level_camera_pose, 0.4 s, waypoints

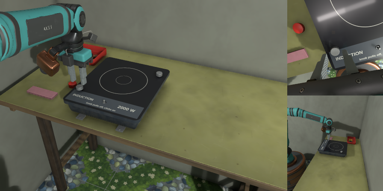R -223 532 811, 0 100 0, 89 0 -45, 35. Base. Camera 639, 1 59 80, 100 -1 0
R444633453500600500589500455035 B500500500

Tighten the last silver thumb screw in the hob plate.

R444640453
